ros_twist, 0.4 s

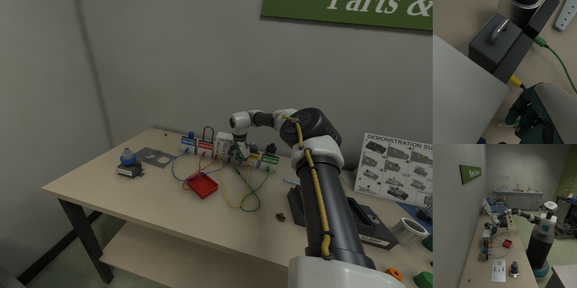R 523 -597 59, 43 14 -89, -69 -58 -42, 12, tips 17 27 106, 17 66 108, 6 43 74, -10 40 66, -22 39 59. Base. Head -43 20. Camera 156 -69 464, 61 -64 -47, -67 -73 13

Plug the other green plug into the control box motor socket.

twist: {linear: {x: -0.094, y: 0.017, z: 0.034}, angular: {x: -0.42, y: 0.23, z: 0.74}}
gripper: {position: 0.012}
thumb: {thumb_x: 0.000, thumb_y: 0.000, thumb_z: 0.000}
index: {index_x: 0.000, index_y: 0.000, index_z: 0.000}
middle: {middle_x: 0.000, middle_y: 0.000, middle_z: 0.000}
ring: {ring_x: 0.000, ring_y: 0.000, ring_z: 0.000}
little: {little_x: 0.000, little_y: 0.000, little_z: 0.000}
cmd_vel: {linear: {x: 0.000, y: 0.000}, angular: {z: 0.000}}
head: {pan: 0.00, tilt: 0.00}
